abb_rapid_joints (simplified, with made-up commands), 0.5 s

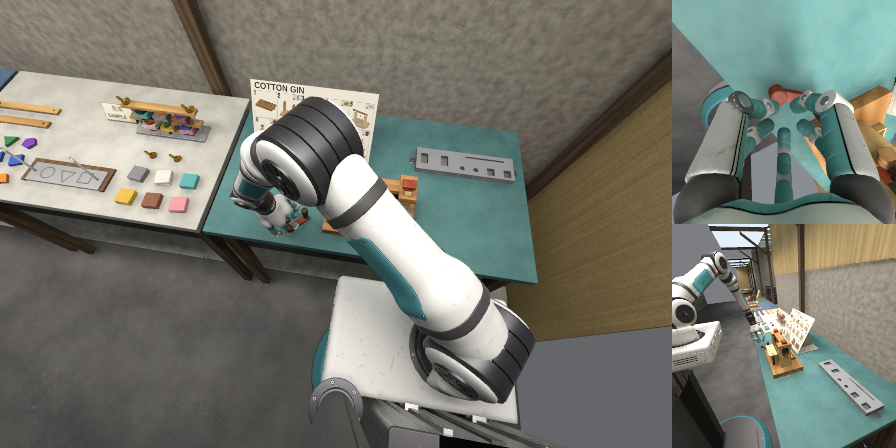R joints -59 53 97 -26 37 160, 391 420 875, 19 -19 -96, 15 -96 22, 30, tips 0 -23 146, 24 -8 145, 15 20 145, -12 17 145, -20 -6 144. Torso joints 798. Base. Camera 2 200 1723, 43 7 -90, 16 -99 0
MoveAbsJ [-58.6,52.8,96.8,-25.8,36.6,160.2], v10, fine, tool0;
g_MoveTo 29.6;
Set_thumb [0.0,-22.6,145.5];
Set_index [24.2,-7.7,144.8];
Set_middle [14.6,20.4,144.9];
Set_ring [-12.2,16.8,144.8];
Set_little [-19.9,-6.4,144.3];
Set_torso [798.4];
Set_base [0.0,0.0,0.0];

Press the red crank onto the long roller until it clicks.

g_MoveTo 35.8;
Set_thumb [0.0,-25.7,146.5];
Set_index [25.3,-8.1,146.4];
Set_middle [15.6,20.7,146.5];
Set_ring [-15.0,20.8,146.2];
Set_little [-25.0,-7.7,146.7];
Set_base [0.2,0.0,0.0];
